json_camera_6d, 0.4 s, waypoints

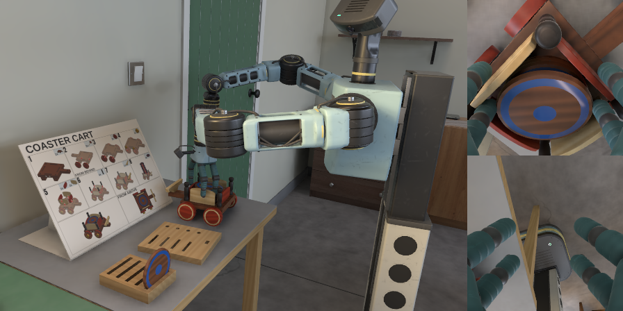R -90 -50 1465, -6 95 29, 56 -21 80, 47, tips 19 -32 131, 19 32 131, -19 31 131, -19 -31 131. L -96 94 1200, -5 96 28, -44 -28 85, 86, tips 19 51 132, 19 -51 131, -19 -52 131, -19 52 131. Base. Camera 533, 5 -96 -28
{"right": {"position": [-0.090, -0.050, 1.465], "rotation": [-0.828, -0.212, 0.519, 0.557, -0.211, 0.803], "gripper": 0.047, "thumb": [0.019, -0.032, 0.131], "index": [0.019, 0.032, 0.131], "middle": [-0.019, 0.031, 0.131], "ring": [-0.019, -0.031, 0.131]}, "left": {"position": [-0.096, 0.094, 1.200], "rotation": [-0.895, 0.081, -0.438, -0.442, -0.276, 0.854], "gripper": 0.086, "thumb": [0.019, 0.051, 0.132], "index": [0.019, -0.051, 0.131], "middle": [-0.019, -0.052, 0.131], "ring": [-0.019, 0.052, 0.131]}, "base": [0.000, 0.000, 0.000]}

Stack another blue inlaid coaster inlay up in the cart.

{"right": {"position": [-0.090, -0.050, 1.466], "rotation": [-0.828, -0.212, 0.519, 0.557, -0.211, 0.803], "gripper": 0.047, "thumb": [0.019, -0.032, 0.131], "index": [0.019, 0.032, 0.131], "middle": [-0.019, 0.031, 0.131], "ring": [-0.019, -0.031, 0.131]}, "left": {"position": [-0.096, 0.096, 1.200], "rotation": [-0.895, 0.081, -0.438, -0.442, -0.278, 0.853], "gripper": 0.086, "thumb": [0.019, 0.051, 0.131], "index": [0.019, -0.052, 0.132], "middle": [-0.019, -0.047, 0.132], "ring": [-0.019, 0.046, 0.132]}, "base": [0.000, 0.000, 0.000]}
